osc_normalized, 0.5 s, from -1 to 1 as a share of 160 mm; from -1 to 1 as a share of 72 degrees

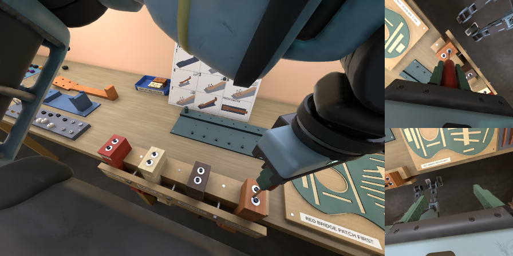R 291 -365 303, 0 0 -100, 0 -100 0, 110. L 323 -70 213, 0 1 -100, -59 81 1, 26. Base. Head 20 48. Camera 188 27 448, 63 23 -74, 34 -94 0

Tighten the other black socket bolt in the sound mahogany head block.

[0.000, 0.000, 0.000, 0.000, 0.000, 0.000, -1.00, 0.000, -0.011, 0.000, -0.004, 0.008, -0.814, 1.00, 0.000, 0.000, 0.000, 0.000, 0.000]
